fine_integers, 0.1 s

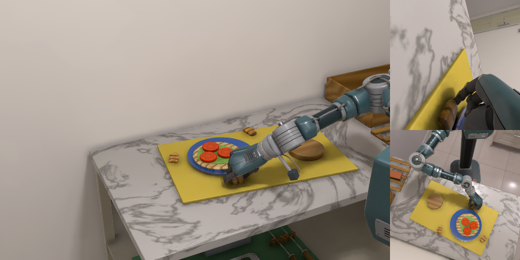R 575 -21 24, 54 -20 -82, 37 93 1, 30, tips 14 16 124, 15 78 125, 7 44 67, -9 40 59, -21 40 54. Base. Camera -252 973 920, 62 -61 -49, -71 -70 -1
57533,-2070,2399,4765,24911,-1399,3037,1411,1577,12422,1528,7818,12542,658,4409,6743,-934,3999,5940,-2078,4000,5353,0,0,0

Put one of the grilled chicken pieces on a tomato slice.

57545,-2066,2841,4772,24930,-1415,1476,1511,2277,12322,1528,7118,12441,658,4409,6443,-1037,4095,5835,-2067,4063,5247,1,1,-1
